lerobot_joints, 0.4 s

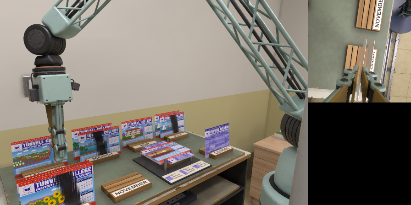R joints -46 34 98 4 53 133, 536 548 203, -11 -2 -99, -99 0 11, 8. Torso joints 157. Camera -147 731 498, 76 -62 -20, -63 -78 2
{"j1.pos": -45.7, "j2.pos": 33.6, "j3.pos": 98.4, "j4.pos": 4.3, "j5.pos": 53.2, "j6.pos": 132.6, "grip.pos": 5, "t1.pos": 156.8}

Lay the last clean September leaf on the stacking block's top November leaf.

{"j1.pos": -47.7, "j2.pos": 34.7, "j3.pos": 96.5, "j4.pos": 5.1, "j5.pos": 53.0, "j6.pos": 134.6, "grip.pos": 5, "t1.pos": 156.8}
